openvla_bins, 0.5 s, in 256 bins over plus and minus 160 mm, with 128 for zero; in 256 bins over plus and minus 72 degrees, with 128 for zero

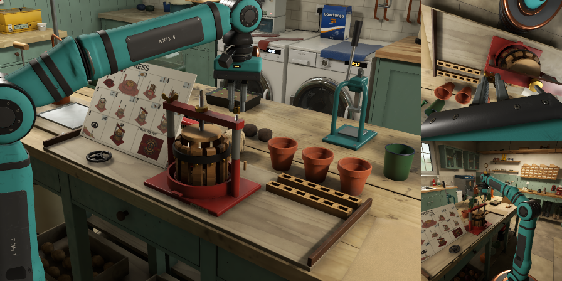R 65 -84 1177, 0 92 39, -98 -7 17, 16. Camera 660, 0 -92 -39

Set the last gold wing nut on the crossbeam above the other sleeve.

129 129 130 126 128 128 0
